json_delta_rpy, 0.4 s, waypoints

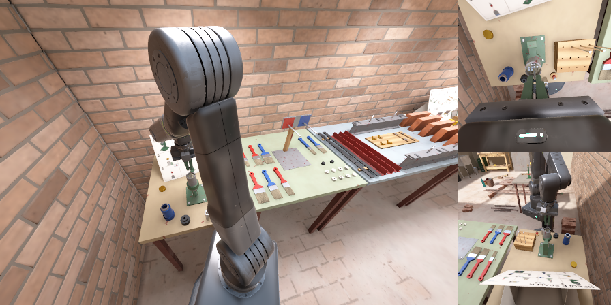R 357 288 252, -1 0 -100, 42 -91 0, 5. Base. Camera -87 17 768, 74 14 -66, 19 -98 0

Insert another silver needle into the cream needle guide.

{"arm": {"position": {"x": -0.6, "y": -0.2, "z": -45.8}, "grip": 0.16}, "base": {"forward": -0.1, "left": -0.2, "turn_left": 0.0}}
